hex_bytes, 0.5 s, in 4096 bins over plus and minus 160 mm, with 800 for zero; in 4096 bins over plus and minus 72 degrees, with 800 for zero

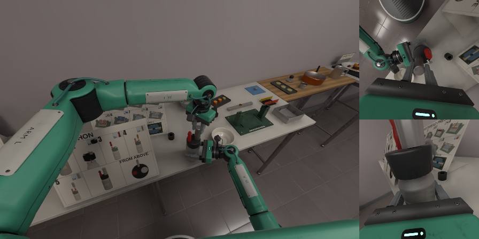R 48 636 427, -96 14 22, 23 0 97, 69. L 82 475 425, 0 100 0, -77 0 64, 29. Base. Camera 705, 0 70 72, 100 0 0

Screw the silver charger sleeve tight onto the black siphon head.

7FF8007F08008058050327FE8057F27FB7FF801A3D800800800
